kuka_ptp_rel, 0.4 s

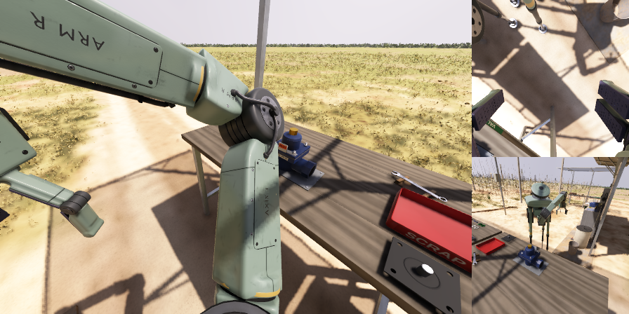R joints 11 122 -41 110 -38 115 -54, 350 235 281, 0 0 -100, 0 100 0, 120. Torso joints 558. Base. Camera 245 0 464, 81 -1 -58, -1 -100 0

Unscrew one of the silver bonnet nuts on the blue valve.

PTP_REL {A1 -0.01, A2 -0.03, A3 -0.05, A4 -0.01, A5 -0.04, A6 0.00, A7 -0.04}
SET_base({forward 28.8, left 11.9, turn_left -0.17})
